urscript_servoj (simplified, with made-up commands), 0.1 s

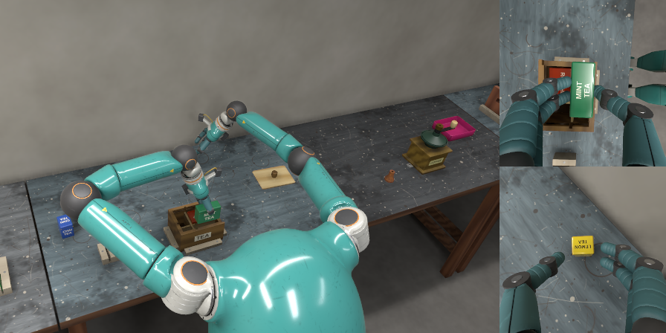R joints 101 37 -52 43 -94 68 -118, 756 -94 83, 35 42 -84, 78 -63 1, 49, tips 0 -34 146, 12 32 147, -12 32 147. L joints 120 64 -77 120 -70 67 -100, 407 26 146, -1 -36 -93, -100 2 0, 26, tips 0 21 145, 12 -22 146, -12 -22 146. Torso joints 411. Base. Camera -531 525 1227, 63 -43 -65, -46 -88 12
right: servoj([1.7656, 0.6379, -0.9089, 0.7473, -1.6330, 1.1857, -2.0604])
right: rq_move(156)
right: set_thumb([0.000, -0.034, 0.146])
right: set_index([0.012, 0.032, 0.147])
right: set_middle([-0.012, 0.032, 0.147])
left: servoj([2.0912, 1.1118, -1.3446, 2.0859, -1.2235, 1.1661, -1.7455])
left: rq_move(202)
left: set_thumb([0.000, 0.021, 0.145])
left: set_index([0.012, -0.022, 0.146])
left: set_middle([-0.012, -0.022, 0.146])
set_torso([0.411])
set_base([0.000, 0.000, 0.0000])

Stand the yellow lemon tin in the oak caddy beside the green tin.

right: servoj([1.7654, 0.6324, -0.9095, 0.7382, -1.6331, 1.1830, -2.0628])
right: rq_move(155)
left: servoj([2.0883, 1.1128, -1.3458, 2.0875, -1.2265, 1.1641, -1.7458])
left: rq_move(231)
left: set_thumb([0.000, 0.005, 0.139])
left: set_index([0.012, -0.009, 0.142])
left: set_middle([-0.012, -0.008, 0.142])
